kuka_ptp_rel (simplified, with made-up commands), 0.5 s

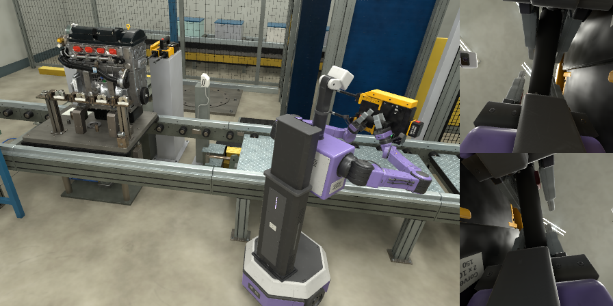R joints 78 41 92 94 82 -79 64, 538 -46 546, 3 57 82, -100 -1 4, 37. L joints 76 30 92 85 86 -91 60, 529 13 546, -8 -45 89, 99 3 11, 45. Torso joints 519. Base. Camera -1146 -797 1247, 55 66 -51, 78 -62 4

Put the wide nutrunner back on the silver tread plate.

R: PTP_REL {A1 0.25, A2 0.28, A3 -0.14, A4 -0.06, A5 -0.37, A6 0.08, A7 -0.06}
R: GRIP(27.3)
L: PTP_REL {A1 -0.14, A2 -0.13, A3 0.14, A4 -0.17, A5 0.03, A6 -0.38, A7 0.12}
L: GRIP(42.5)
SET_base({forward 41.2, left 6.2, turn_left 17.79})
